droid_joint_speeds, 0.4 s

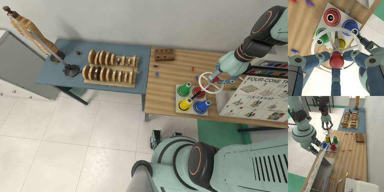R joints 15 -4 123 3 52 164, 324 -84 298, 0 0 -100, -100 2 0, 27, tips 0 -21 145, 19 12 146, -18 10 147. Torso joints 267. Base. Camera 29 216 740, 36 4 -93, 11 -99 0

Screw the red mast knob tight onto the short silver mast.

[0.00, 0.00, -0.01, -0.01, 0.01, -2.16, 0.81, 0.000, 0.000, 0.000, 0.000, 0.000, 0.000, 0.000, 0.000, 0.000, 0.000, 0.000, 0.000, 0.000]
